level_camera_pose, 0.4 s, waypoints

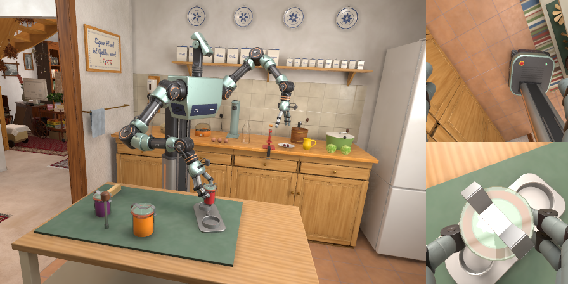R 8 483 1054, 52 81 -29, -49 0 -87, 45, tips 0 -32 145, 12 30 147, -12 30 147. L 456 258 1635, 0 100 0, -65 0 -76, 126, tips 0 75 145, 12 -74 147, -12 -74 147. Base. Camera 604, 1 24 97, 100 -5 0
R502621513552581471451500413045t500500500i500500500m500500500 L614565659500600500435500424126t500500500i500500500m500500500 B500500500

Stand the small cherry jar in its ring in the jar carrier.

R499626525552581471451500413030t500517495i500486497m500486497
